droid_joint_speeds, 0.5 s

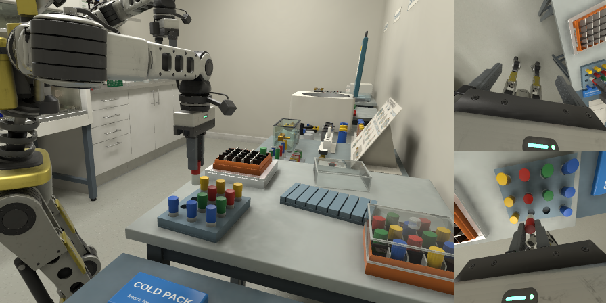R joints 87 90 -91 125 -93 86 -93, 318 -368 111, 1 0 -100, -78 -62 -1, 20. L joints 118 18 -90 89 117 -99 73, 402 27 326, 0 0 -100, 0 -100 0, 110. Torso joints 439. Base. Camera 25 -983 337, 50 82 -28, 86 -51 3

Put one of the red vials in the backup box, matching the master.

[0.26, -0.74, -0.07, -0.69, 0.14, 0.13, 0.05, 0.86, 0.00, 0.00, 0.00, 0.00, 0.00, 0.00, 0.00, 0.00, 0.001, 0.000, 0.000, 0.000]
